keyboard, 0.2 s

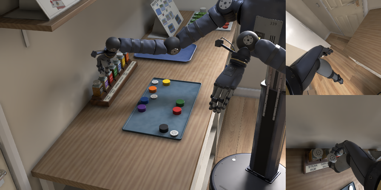R -262 851 1555, 0 100 -1, -59 1 80, 30, tips 15 26 124, 24 71 125, 6 70 124, -10 43 56, -22 42 51. L 241 677 980, 0 100 0, 72 0 70, 96, tips 15 12 123, 21 -106 124, 4 -106 125, -13 -107 122, -28 -104 102. Base. Camera 1882, -4 54 84, 100 7 0

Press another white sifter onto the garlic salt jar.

R> a14 f4 w23 x15
